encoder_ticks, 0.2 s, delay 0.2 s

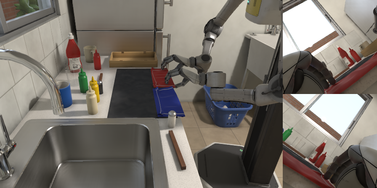R joints 23 31 -87 89 -69 -73 121, 510 -57 916, 76 11 -64, 64 9 76, 27, tips 15 29 134, 25 71 135, 7 73 135, -11 71 132. L joints -6 27 -53 93 -92 -52 116, 470 127 917, 77 0 -64, -64 0 -77, 27, tips 15 -31 134, 25 -73 135, 7 -75 135, -11 -71 132. Torso joints 924. Base. Camera 431 1155 1400, 16 -87 -47, -98 -18 0
2308,2406,1057,3057,1260,1218,3422,27,15,29,134,25,71,135,7,73,135,-11,71,132,1977,2359,1450,3107,999,1454,3372,27,15,-31,134,25,-73,135,7,-75,135,-11,-71,132,924,0,0,2048

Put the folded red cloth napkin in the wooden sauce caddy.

2304,2409,1056,3065,1257,1214,3418,14,16,34,134,25,63,135,7,64,135,-11,64,132,1973,2362,1450,3114,998,1453,3370,18,16,-34,134,25,-67,135,7,-67,135,-11,-64,132,924,0,0,2048
